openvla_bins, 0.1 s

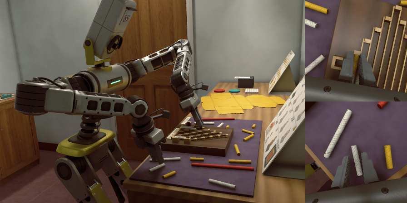R 16 191 970, 32 84 43, 64 14 -76, 21. L 203 93 1242, 44 90 6, -37 24 -90, 11. Base. Camera 457, -6 -97 -23

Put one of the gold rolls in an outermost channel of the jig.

130 130 132 128 128 128 50 127 129 129 128 128 128 22 128 128 128
